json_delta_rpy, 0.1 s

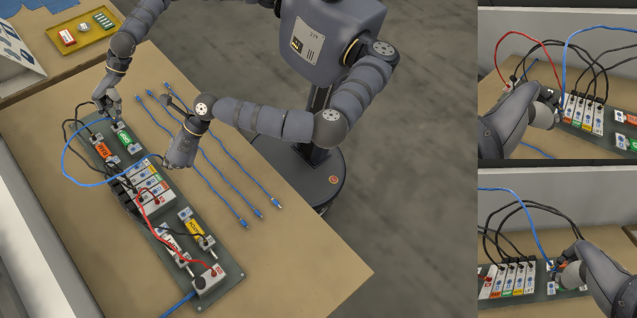R 727 -205 207, 10 55 -83, 90 -41 -16, 0, tips 14 36 124, 16 57 125, 6 45 63, -10 43 56, -22 42 51. L 690 30 215, 21 -46 -86, -78 -61 14, 0, tips 14 -36 124, 16 -58 126, 6 -45 63, -10 -43 56, -22 -42 51. Base. Camera 906 605 1155, -35 -40 -85, -78 63 2

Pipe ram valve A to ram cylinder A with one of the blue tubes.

{"right": {"position": {"x": 16.8, "y": 4.2, "z": -16.0}, "rotation": {"roll": -0.3, "pitch": -2.6, "yaw": -1.5}}, "left": {"position": {"x": 11.7, "y": -4.3, "z": -15.2}, "rotation": {"roll": 0.6, "pitch": -2.5, "yaw": 2.6}}}
